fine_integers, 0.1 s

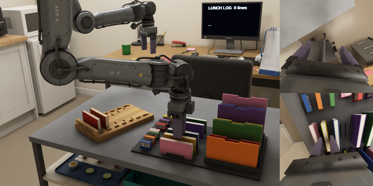R 349 -290 918, 0 0 -100, 78 63 0, 25. L 555 350 1048, 0 0 -100, 0 100 0, 94. Base. Camera -128 -1056 1410, 38 85 -36, 91 -42 -4
34867,-28954,91817,-13499,-28323,33,2520,55487,34963,104788,3,31414,-2,9400,0,0,0

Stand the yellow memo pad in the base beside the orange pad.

34892,-28963,90152,-13376,-28384,33,920,55482,34967,104787,3,31415,-1,9400,-1,0,0
